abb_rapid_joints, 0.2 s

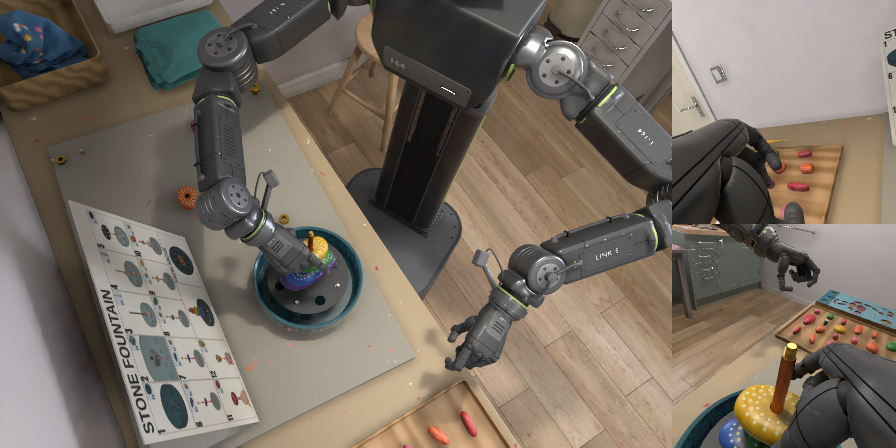R joints 79 21 -83 64 123 -71 -30, 527 5 183, -48 13 -87, 26 97 0, 61, tips 13 -11 103, 12 89 104, 5 36 63, -8 34 56, -18 33 50. L joints 43 78 -55 118 29 -36 85, 549 304 193, 40 -34 -85, -91 -25 -33, 20, tips 13 -16 91, 14 -62 91, 5 -37 62, -9 -34 56, -18 -33 50. Torso joints 740. Base. Camera 884 227 1068, -43 -21 -88, -55 83 7
T_ROB_R: MoveAbsJ [78.6,21.0,-82.5,64.5,123.0,-71.2,-30.0], vmax, fine, tool0;
T_ROB_R: g_MoveTo 60.5;
T_ROB_R: Set_thumb [13.0,-10.7,103.2];
T_ROB_R: Set_index [12.3,88.7,103.7];
T_ROB_R: Set_middle [5.5,36.2,62.5];
T_ROB_R: Set_ring [-7.9,34.0,55.8];
T_ROB_R: Set_little [-17.6,33.0,49.7];
T_ROB_L: MoveAbsJ [42.9,77.9,-55.4,118.1,29.0,-36.4,84.5], vmax, fine, tool0;
T_ROB_L: g_MoveTo 20.4;
T_ROB_L: Set_thumb [13.5,-16.4,90.6];
T_ROB_L: Set_index [13.6,-62.0,91.4];
T_ROB_L: Set_middle [5.4,-36.6,62.1];
T_ROB_L: Set_ring [-8.7,-34.0,55.7];
T_ROB_L: Set_little [-18.3,-32.9,49.7];
Set_torso [739.8];
Set_base [0.0,0.0,0.0];

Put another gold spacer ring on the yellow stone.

T_ROB_R: MoveAbsJ [80.4,21.3,-81.5,61.5,123.5,-73.0,-29.2], vmax, fine, tool0;
T_ROB_R: g_MoveTo 52.7;
T_ROB_R: Set_thumb [12.0,-5.2,104.2];
T_ROB_R: Set_index [12.3,78.7,102.2];
T_ROB_R: Set_middle [5.5,36.6,62.0];
T_ROB_R: Set_ring [-7.9,34.1,56.0];
T_ROB_R: Set_little [-17.4,33.0,49.8];
T_ROB_L: g_MoveTo 20.5;
T_ROB_L: Set_thumb [13.6,-15.8,90.6];
T_ROB_L: Set_index [13.6,-61.3,91.3];
T_ROB_L: Set_middle [5.4,-36.7,61.9];
T_ROB_L: Set_ring [-8.7,-34.1,55.8];
T_ROB_L: Set_little [-17.9,-32.9,49.5];
